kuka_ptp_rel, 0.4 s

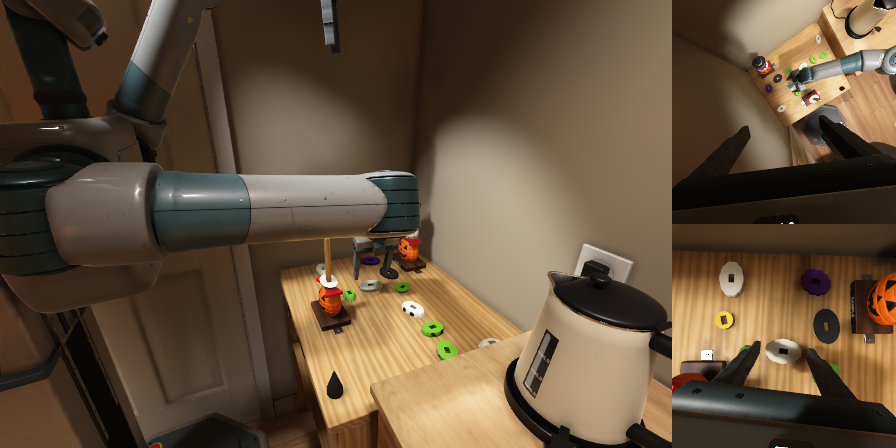R joints 86 8 -109 74 -84 53 -15, 675 78 57, 5 29 -95, 98 -21 -1, 86. L joints 152 -16 147 48 33 108 139, 613 180 713, 6 -3 -100, -48 -88 0, 128. Torso joints 714. Base. Camera 253 -659 577, 36 85 -38, 92 -40 -3

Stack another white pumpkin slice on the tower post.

R: PTP_REL {A1 -0.34, A2 0.31, A3 0.25, A4 0.01, A5 -0.12, A6 -0.45, A7 -0.36}
L: PTP_REL {A1 -0.08, A2 0.03, A3 0.00, A4 -0.14, A5 0.01, A6 0.05, A7 0.06}
